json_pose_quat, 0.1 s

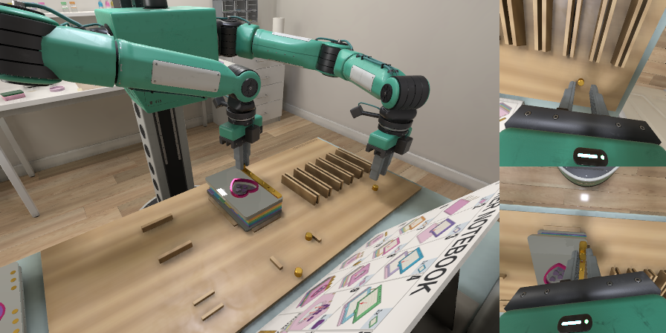R 513 -8 74, 0 0 -100, -24 97 0, 13. L 747 257 60, 0 0 -100, -1 100 0, 27. Base. Camera 996 -348 449, -67 50 -55, 60 80 0
{"right": {"position": [0.513, -0.008, 0.074], "rotation": [0.000, -0.120, 0.993, 0.000], "gripper": 0.013}, "left": {"position": [0.747, 0.257, 0.060], "rotation": [0.001, 0.006, -1.000, 0.001], "gripper": 0.027}, "base": [0.000, 0.000, 0.000]}

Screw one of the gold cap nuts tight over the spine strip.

{"right": {"rotation": [0.000, 0.113, 0.994, -0.001], "gripper": 0.000}, "left": {"position": [0.747, 0.257, 0.059]}}
